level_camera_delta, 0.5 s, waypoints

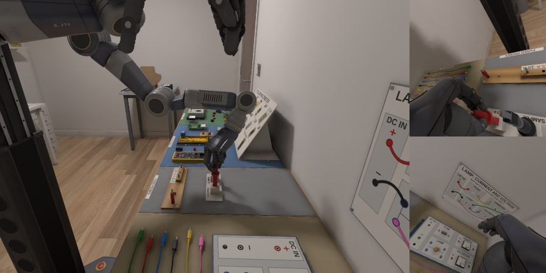R -30 -8 257, 0 100 0, 99 0 -12, 96, tips 15 -12 123, 21 106 124, 4 106 125, -13 107 122, -28 104 102. L 34 370 635, 0 100 0, 81 0 59, 10, tips 14 -32 124, 24 -56 125, 6 -59 125, -10 -43 56, -22 -42 51. Base. Camera 482, 0 38 93, 100 0 0

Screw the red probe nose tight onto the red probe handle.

R500500500 L500501499500397499510t500504500i500493500m500495500r500500501l500500500 B501500500
